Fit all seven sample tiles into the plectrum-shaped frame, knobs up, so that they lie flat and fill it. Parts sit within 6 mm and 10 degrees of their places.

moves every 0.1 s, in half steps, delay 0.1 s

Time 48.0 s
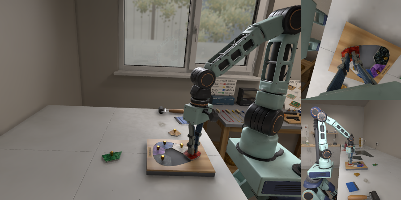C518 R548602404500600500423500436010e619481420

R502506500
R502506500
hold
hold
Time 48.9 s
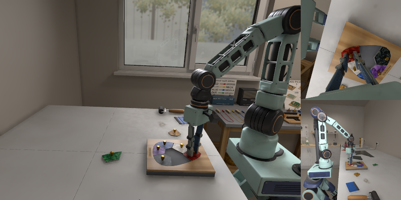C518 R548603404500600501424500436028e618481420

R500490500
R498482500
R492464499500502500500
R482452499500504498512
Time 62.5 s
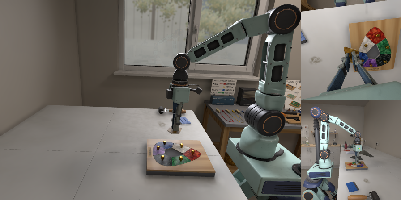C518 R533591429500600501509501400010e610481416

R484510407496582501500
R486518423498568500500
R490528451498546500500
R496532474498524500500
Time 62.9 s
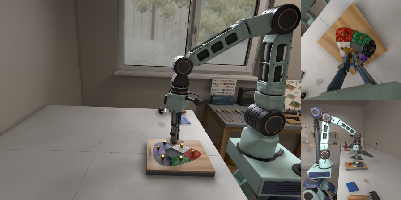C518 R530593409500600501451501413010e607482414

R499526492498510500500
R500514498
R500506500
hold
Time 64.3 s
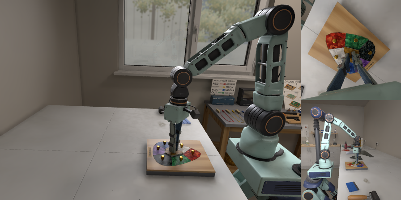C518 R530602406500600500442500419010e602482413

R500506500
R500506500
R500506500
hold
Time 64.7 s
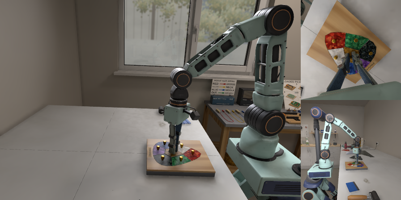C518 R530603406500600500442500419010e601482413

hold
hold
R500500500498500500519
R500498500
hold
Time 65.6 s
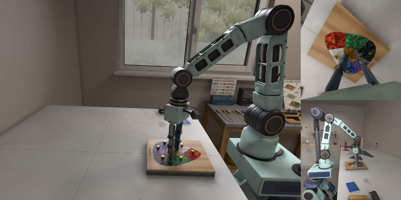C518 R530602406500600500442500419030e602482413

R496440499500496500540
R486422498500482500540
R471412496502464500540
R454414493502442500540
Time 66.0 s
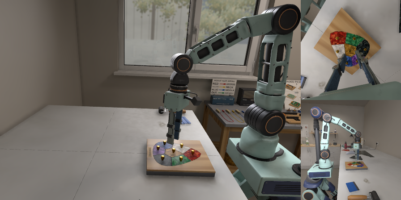C518 R527588406499600500449499414042e607482414

R442430491500428498540
R442456493500430498540
R448478494500440500540
R469494497500462500540
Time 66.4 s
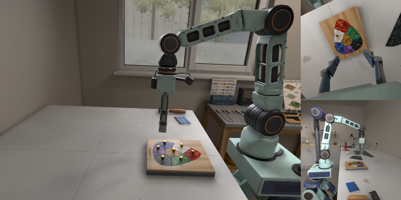C518 R516574404500600500497500400098e602482413

R486498498500482502533
hold
R500500500
hold
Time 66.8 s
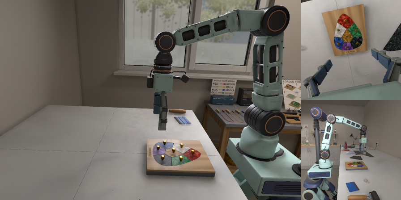C518 R513574404500600500510500400138e598483412

hold
hold
hold
hold
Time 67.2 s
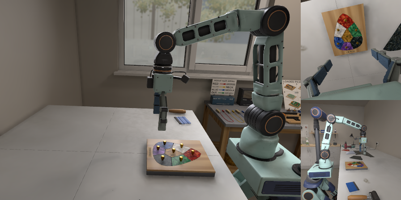C518 R513574404500600500510500400138e598483412

hold
hold
hold
hold
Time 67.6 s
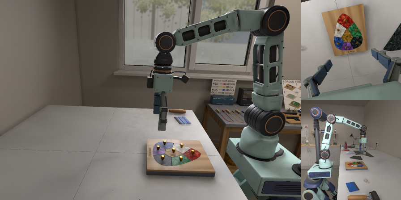C518 R513574404500600500510500400138e598483412

done
